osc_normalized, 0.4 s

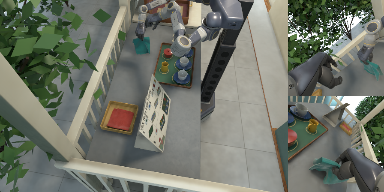R 566 -10 137, 0 1 -100, -1 100 1, 0, tips 16 39 123, 17 54 124, 7 45 63, -10 43 56, -22 42 51. L 483 134 373, 20 -2 -98, -98 8 -20, 22, tips 15 -21 124, 15 -72 126, 6 -44 74, -10 -40 66, -21 -39 59. Base. Camera 313 1353 1270, 10 -56 -82, -98 -17 0

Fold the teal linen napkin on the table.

[0.001, -0.004, 0.266, 0.000, 0.000, 0.000, 1.00, 0.000, 0.000, 0.000, 0.000, 0.000, 0.000, 0.000, 0.000, 0.000, 0.000, 0.000, 0.000, 0.000, 0.000, 0.000, 0.000, 0.000, 0.000, 0.000, 0.000, 0.000, 0.54, 0.000, 0.000, 0.000, 0.000, 0.000, 0.000, 0.000, 0.000, 0.000, 0.000, 0.000, 0.000, 0.000, 0.000, 0.000, 0.000, 0.000, 0.000]
